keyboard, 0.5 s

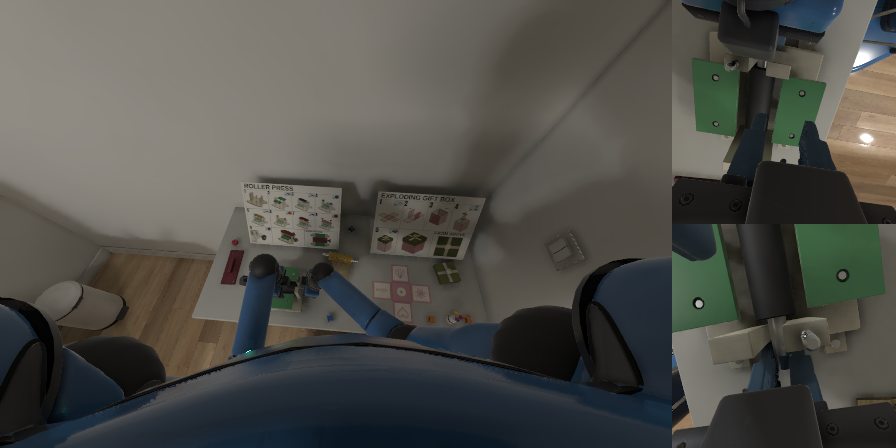R -121 915 258, -35 94 3, 9 0 100, 15. L -200 818 230, 0 100 -1, -8 -1 -100, 34. Base. Camera 957, 0 85 53, 100 0 0

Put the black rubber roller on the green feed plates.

R> d1 r2 z12 L> r2
